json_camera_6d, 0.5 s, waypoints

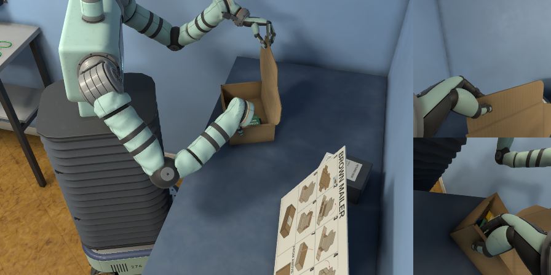R 117 -22 1598, 22 68 70, -10 -70 71, 4, tips 14 30 104, 22 47 105, 3 47 105. L 206 -315 1581, 32 95 -2, -93 32 18, 0, tips 14 -32 105, 17 -42 106, 4 -41 103. Base. Camera 1173, -4 -71 -70
{"right": {"position": [0.117, -0.022, 1.598], "rotation": [-0.971, 0.223, 0.088, -0.097, -0.700, 0.708], "gripper": 0.004, "thumb": [0.014, 0.030, 0.104], "index": [0.022, 0.047, 0.105], "middle": [0.003, 0.047, 0.105]}, "left": {"position": [0.206, -0.315, 1.581], "rotation": [-0.177, 0.042, -0.983, -0.931, 0.318, 0.181], "gripper": 0.000, "thumb": [0.014, -0.032, 0.105], "index": [0.017, -0.042, 0.106], "middle": [0.004, -0.041, 0.103]}, "base": [0.000, 0.000, 0.000]}

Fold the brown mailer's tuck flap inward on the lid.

{"right": {"position": [0.116, -0.022, 1.598], "rotation": [-0.971, 0.225, 0.086, -0.099, -0.699, 0.709], "gripper": 0.000, "thumb": [0.016, 0.054, 0.094], "index": [0.016, 0.032, 0.097], "middle": [0.004, 0.041, 0.102]}, "left": {"position": [0.189, -0.311, 1.583], "rotation": [-0.380, 0.140, -0.914, -0.763, 0.511, 0.395], "gripper": 0.000, "thumb": [0.016, -0.058, 0.092], "index": [0.016, -0.025, 0.097], "middle": [0.004, -0.038, 0.101]}, "base": [0.000, 0.000, 0.000]}
